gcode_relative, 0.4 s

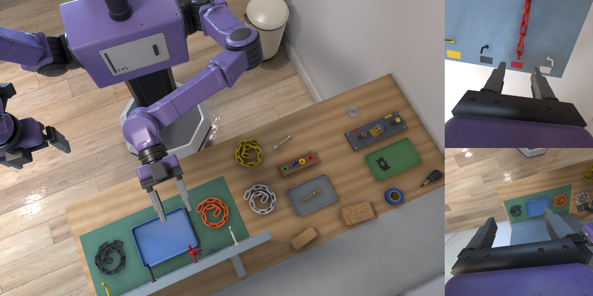R 454 -251 1292, 0 0 -100, 0 100 0, 94. L 660 -21 1223, 98 5 -20, -5 100 0, 52. Camera 770 39 1994, -27 11 -96, 34 94 1

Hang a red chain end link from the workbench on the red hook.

T2 G91 G1 X-15.2 Y-0.8 Z3.5
